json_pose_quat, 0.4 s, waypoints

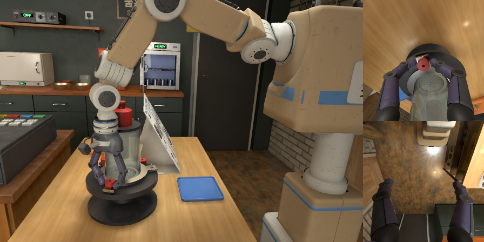R 385 -139 474, 0 0 -100, 0 100 0, 126, tips 0 -74 146, 0 74 147. L -53 683 135, 0 0 -100, 46 89 0, 28, tips 0 22 146, 0 -23 146. Base. Camera -649 558 480, 96 -11 -27, -10 -99 4
{"right": {"position": [0.385, -0.139, 0.474], "rotation": [0.001, 0.000, -1.000, 0.001], "gripper": 0.126, "thumb": [0.000, -0.074, 0.146], "index": [0.000, 0.074, 0.147]}, "left": {"position": [-0.053, 0.683, 0.135], "rotation": [0.001, 0.237, 0.971, 0.000], "gripper": 0.028, "thumb": [0.000, 0.022, 0.146], "index": [0.000, -0.023, 0.146]}, "base": [0.000, 0.000, 0.000]}

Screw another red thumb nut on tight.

{"right": {"position": [0.385, -0.138, 0.474], "rotation": [0.000, 0.000, -1.000, 0.000]}, "left": {"position": [-0.057, 0.663, 0.135], "rotation": [0.008, 0.159, 0.987, -0.005], "gripper": 0.030, "thumb": [0.000, 0.024, 0.146], "index": [0.000, -0.024, 0.146]}, "base": [0.000, 0.000, -0.001]}
